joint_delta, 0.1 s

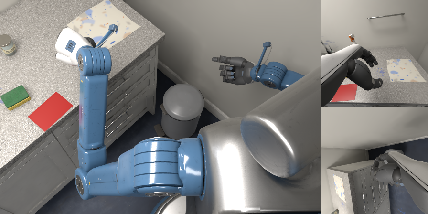R joints 34 45 -64 114 -144 38 -28, 662 -3 928, 25 96 -16, 52 -27 -81, 0, tips 47 111 134, 41 156 173, 7 57 91, -14 53 83, -31 53 77. L joints 6 26 20 139 6 -101 61, 602 505 1131, 51 -11 -86, -45 -88 -16, 59, tips 22 -24 177, 34 -103 178, 9 -107 178, -14 -57 94, -30 -55 84. Torso joints 477. Camera -135 283 2102, 45 -4 -89, -2 -100 4

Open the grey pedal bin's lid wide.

R523463464415625429451500t500500500i500501500m500500500r500500500l500500500 L495501430499430497506486t500490500i500505500m500505500r500500500l500500500
